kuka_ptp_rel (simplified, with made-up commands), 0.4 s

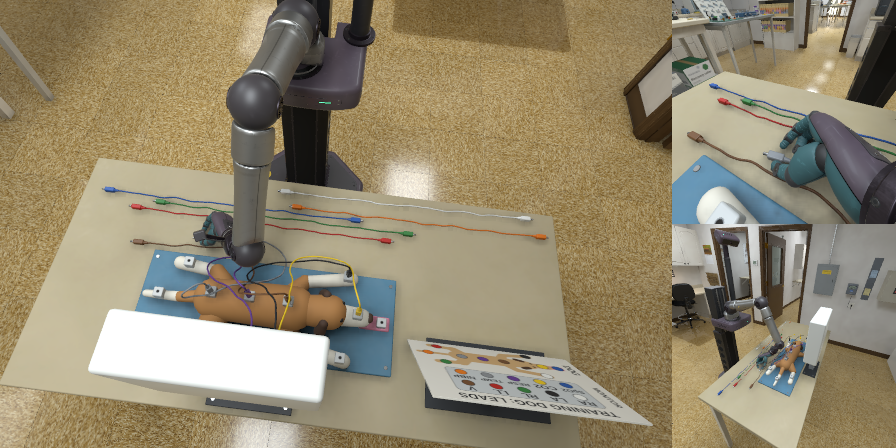R joints 3 74 -1 76 140 -71 27, 484 -194 14, 11 -61 -79, -98 -18 0, 11, tips 16 29 124, 15 65 125, 7 44 75, -10 41 66, -21 39 60. Torso joints 757. Base. Camera 920 159 1079, -44 0 -90, -12 99 5

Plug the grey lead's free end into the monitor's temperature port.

PTP_REL {A1 0.01, A2 0.09, A3 0.01, A4 -0.06, A5 -0.01, A6 0.02, A7 0.02}
GRIP(1.8)
SET_thumb({thumb_x -0.4, thumb_y 5.3, thumb_z 0.2})
SET_index({index_x 0.3, index_y -4.1, index_z 0.2})
